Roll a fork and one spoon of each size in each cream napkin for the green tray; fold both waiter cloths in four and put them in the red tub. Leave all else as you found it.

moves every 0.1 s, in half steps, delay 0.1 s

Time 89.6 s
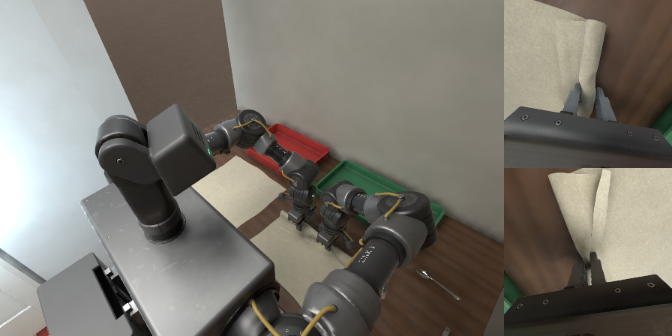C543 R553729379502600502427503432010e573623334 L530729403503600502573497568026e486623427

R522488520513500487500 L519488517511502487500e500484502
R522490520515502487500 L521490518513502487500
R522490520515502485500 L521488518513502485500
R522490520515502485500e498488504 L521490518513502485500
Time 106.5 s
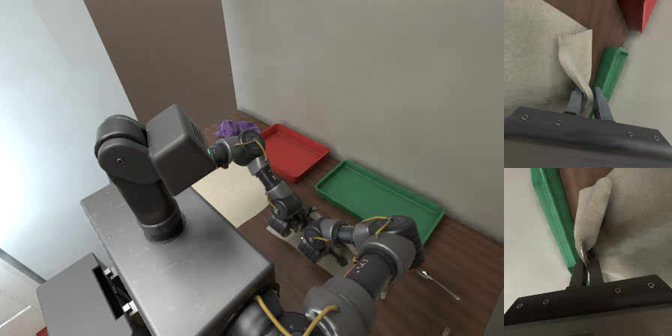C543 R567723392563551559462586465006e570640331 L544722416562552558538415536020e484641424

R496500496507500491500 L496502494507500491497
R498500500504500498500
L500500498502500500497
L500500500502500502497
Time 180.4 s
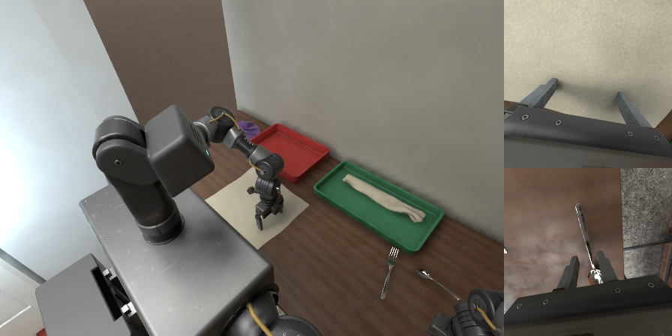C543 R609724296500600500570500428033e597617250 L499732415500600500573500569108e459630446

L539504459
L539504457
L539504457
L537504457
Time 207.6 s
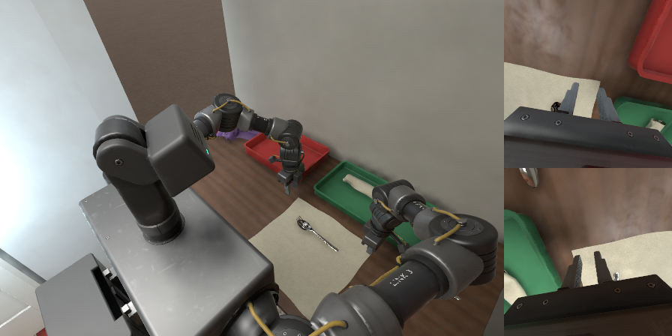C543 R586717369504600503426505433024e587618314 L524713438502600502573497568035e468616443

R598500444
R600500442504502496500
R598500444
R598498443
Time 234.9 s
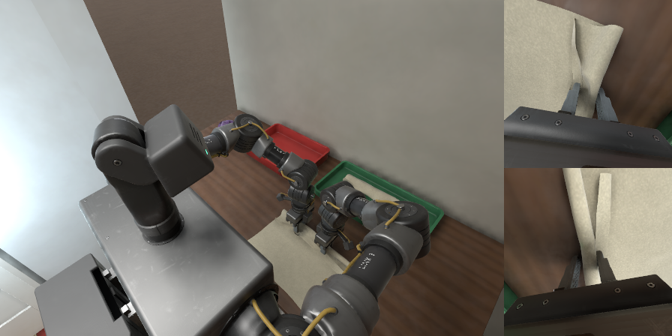C543 R550731379500600500427500432030e572629332 L528730403500600500573500568030e483628428

hold
R502500502500498502497 L500508500500500500497
L500506502
R502500500500500500497 L500506502502500500497
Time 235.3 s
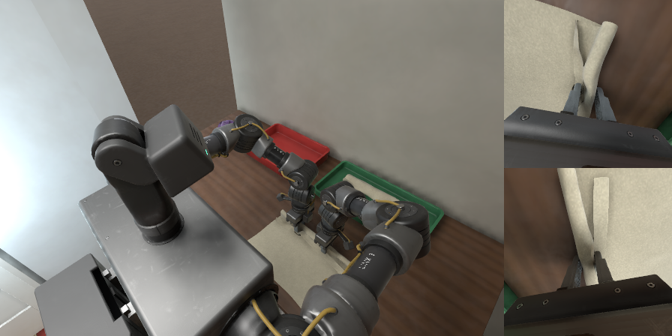C543 R550731379500600500427500431025e572629332 L528730402500600499573500568026e484628428

hold
R500500500500500500497
hold
R500500502500500500497 L500506502500500500497
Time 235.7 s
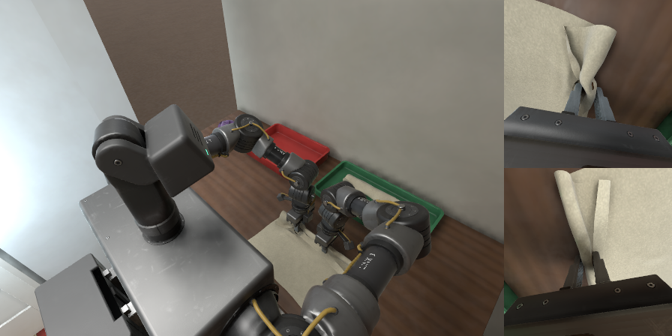C543 R550731379500600500427500431019e572629332 L528730403500600500573500568024e484628428

hold
R502500502500500500497 L500508502500500500497
hold
R502502502500500500497 L498510500500500500497
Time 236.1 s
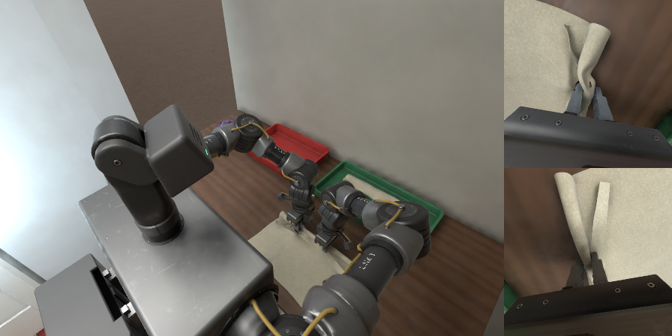C543 R550730379500600500427500431014e572629332 L529730403500600500573500568019e484628428

L498510500
R500502500500500500497 L498510500500500500497
hold
hold
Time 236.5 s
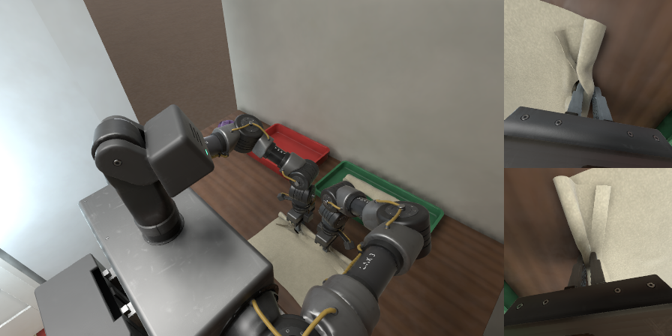C543 R551730379500600500427500431009e572629332 L529730403500600500573500569017e484628428

hold
R502502502
hold
hold
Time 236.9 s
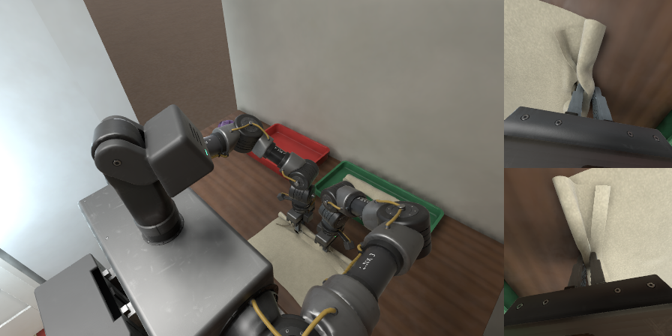C543 R550730379500600500427500431009e572629332 L528730403500600500573500569017e484628428

hold
hold
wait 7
L500508500500500498500
hold
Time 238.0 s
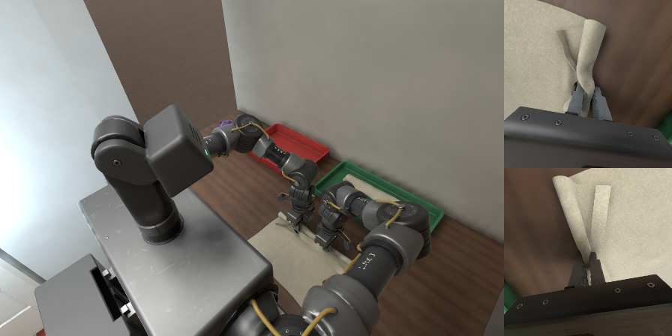C543 R551730379500600500427500431009e572629332 L528730403499600500573501569018e484628428

hold
hold
hold
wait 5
L500508500500500500505
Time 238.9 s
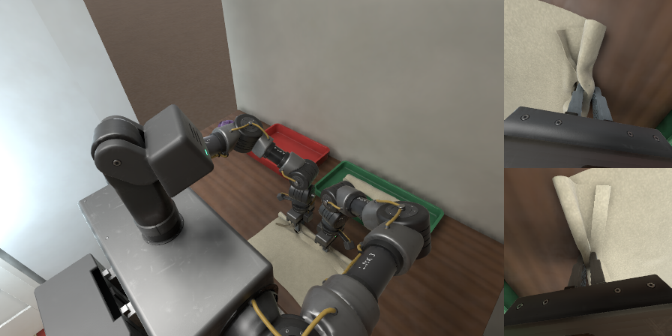C543 R551730379500600500427500431009e572629332 L528730403500600500573500569018e484628428

L500506500500500500508
L500504500
L500502500500500498504
R500500500 L498500500
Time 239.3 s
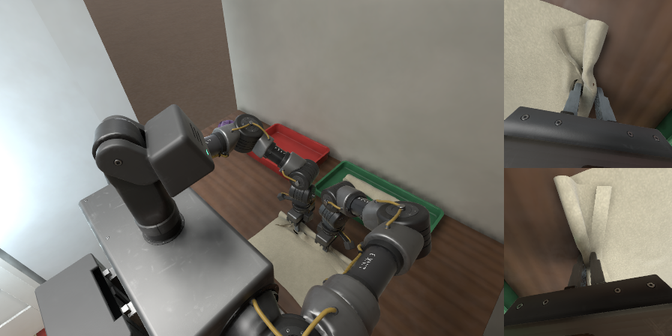C543 R551731379500600500427500431009e572629332 L529730403500600500573501569029e484628428

L498496500500500498505
L498490500
L498482498500500500506
L498474498
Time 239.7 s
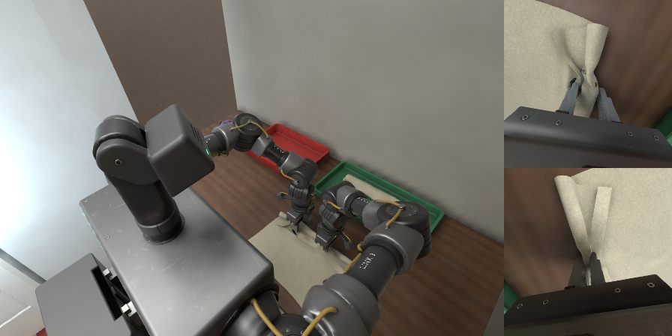C543 R551731379500600500427500431009e572629332 L528729403500600500573500569040e483627429

L496472496500500500522
L496470496
L494472494500500500531
L493474492
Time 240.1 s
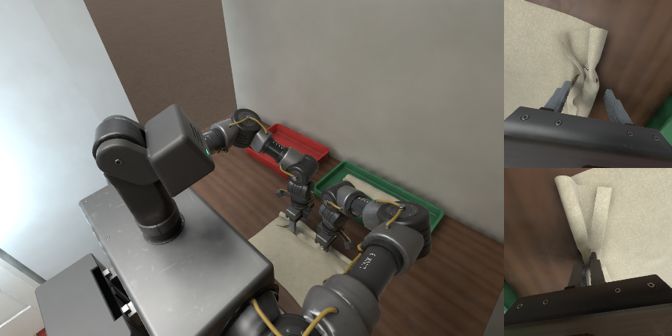C543 R551731379500600500427500431009e572629332 L528724402500600500573500569062e483624430

L491476493
L491480493
L494486494
hold
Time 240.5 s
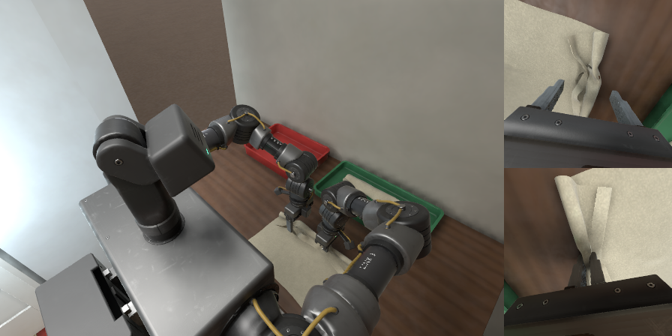C543 R551731379500600500427500431009e572629332 L526719401500600500573500569085e482621432

L498498498
hold
hold
hold
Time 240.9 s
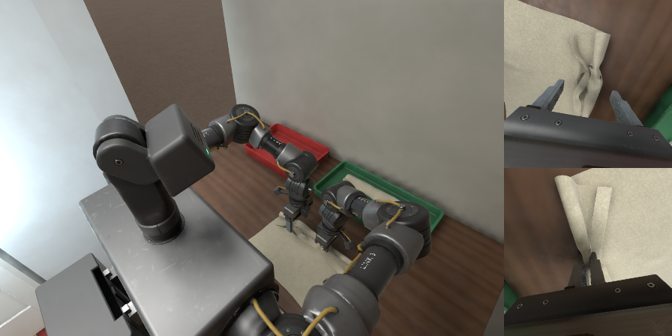C543 R551731379500600500427500431009e572629332 L526719401500600500573500569085e482621432

R500498500500500500507 L498500502e502490500
R500498500500500500512 L494498502e500492502
L490498505
R500496500500500500507 L486498507500500500497
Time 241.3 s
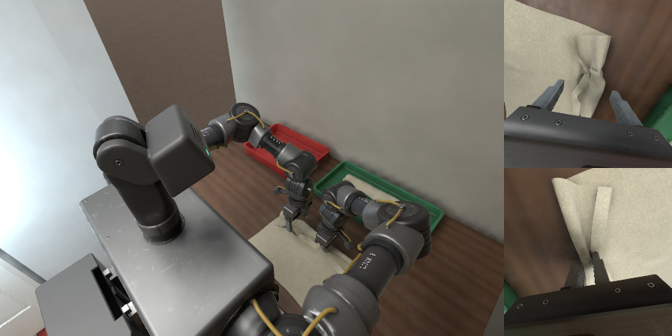C543 R551730379500600500427500431018e572629332 L525719401500600500573500569085e482620432

L485498509
R500494500 L483498511
R500488500 L479498510500500500497
R500480500500500500505 L477500510
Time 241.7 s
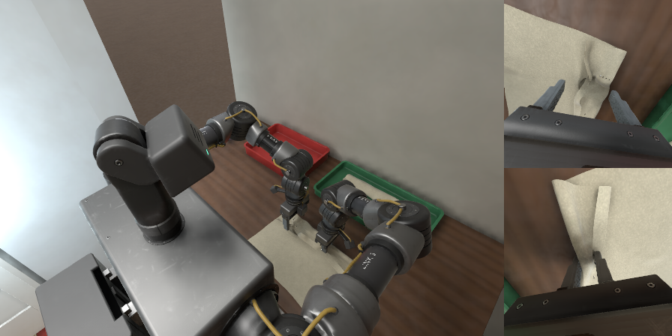C543 R551730379500600500427500431025e572629332 L522718403500600500573500569080e480619434

R498474500 L473500510500500500497
R498472498 L471500510
R500470496 L469500510500500500497
R501472492 L471500510
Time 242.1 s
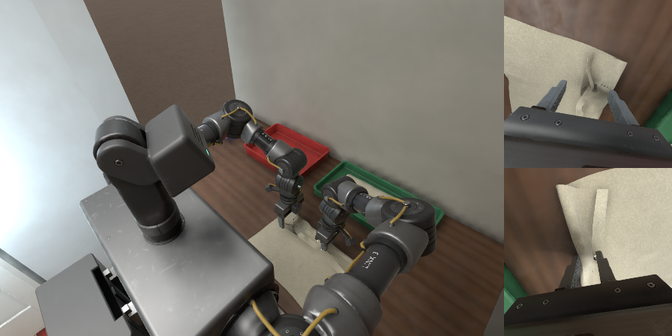C543 R551726379500600500427500431030e573626332 L518718404501600500573500569077e476619437

R501478484 L477500508500500502497
R502486472498500500503 L480500505
R501490464 L482500503500500500497
R503490462e522488474 L482500505
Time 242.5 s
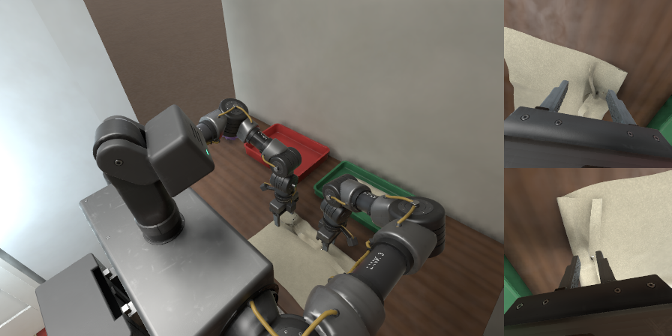C543 R551721376500600500427500431032e576623329 L513718406500600500573500569068e473619440

R501490462e522486474 L484500505500500500497
R503492460500502500500 L484498505
R501492460 L484498503500500500497
R503492460 L484498505
